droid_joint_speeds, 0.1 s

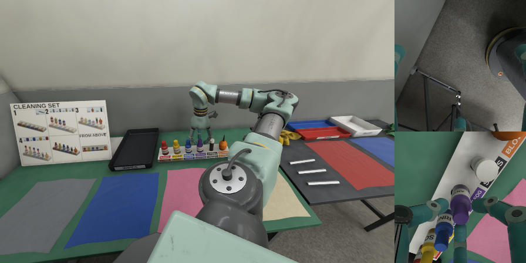R joints 75 111 -72 117 -120 112 34, 225 -564 100, 0 0 -100, -45 90 0, 35, tips 0 -25 146, 22 13 146, -22 13 147. L joints 124 46 -112 82 -107 118 -97, 524 330 238, 0 0 -100, 0 -100 0, 142, tips 0 82 147, 71 -41 147, -71 -41 147. Torso joints 267. Base. Head -69 35. Camera 55 -83 518, 29 -76 -58, -93 -36 0

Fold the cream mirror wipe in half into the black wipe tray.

[-0.11, -0.01, 0.33, -0.04, -0.01, 0.28, -0.14, 0.70, 0.000, -0.019, 0.005, 0.019, 0.010, 0.005, -0.021, 0.012, -0.001, 0.00, 0.00, 0.00, 0.00, 0.00, 0.00, 0.00, 0.00, 0.000, 0.000, 0.000, 0.000, 0.000, 0.000, 0.000, 0.000, 0.000, 0.000, 0.000, 0.000, 0.00, 0.00, 0.00]
